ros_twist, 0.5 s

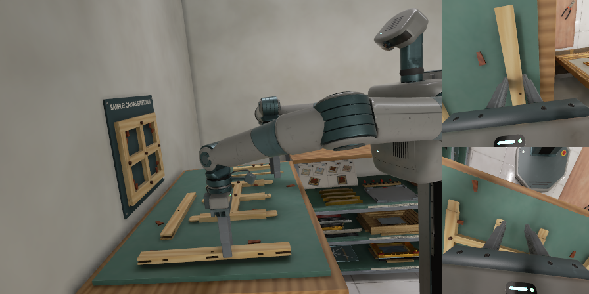R 433 -269 973, 0 0 -100, 12 99 0, 52. L 707 88 889, 0 0 -100, 27 96 0, 39. Base. Camera 823 898 1314, -16 -97 -17, -98 18 -12

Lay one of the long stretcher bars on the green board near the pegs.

right_twist: {linear: {x: 0.000, y: 0.000, z: 0.000}, angular: {x: 0.00, y: 0.00, z: 0.00}}
right_gripper: {position: 0.052}
left_twist: {linear: {x: -0.002, y: -0.001, z: 0.056}, angular: {x: 0.00, y: 0.00, z: 0.00}}
left_gripper: {position: 0.029}
cmd_vel: {linear: {x: 0.000, y: 0.000}, angular: {z: 0.000}}
